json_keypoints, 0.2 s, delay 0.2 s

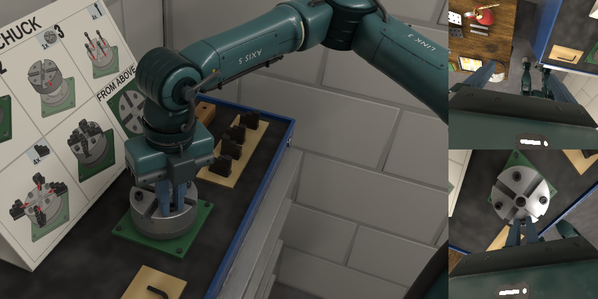R 469 -129 77, 0 0 -100, -61 -79 0, 12. L 435 259 286, 0 0 -100, 0 -100 0, 110. Base. Camera 245 276 552, 27 -73 -63, -92 -38 6
{"right": {"points": [469.2, -128.9, 197.3, 479.2, -116.1, 77.3, 459.5, -141.4, 77.2]}, "left": {"points": [435.0, 258.8, 405.7, 435.1, 193.8, 285.7, 435.1, 323.8, 285.7]}, "base": [0.0, 0.0, 0.000]}

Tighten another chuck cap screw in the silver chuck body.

{"right": {"points": [468.9, -127.6, 197.3, 479.2, -127.7, 77.3, 458.8, -127.8, 77.3]}, "left": {"points": [435.0, 259.0, 405.5, 435.1, 194.0, 285.4, 435.1, 324.0, 285.5]}}
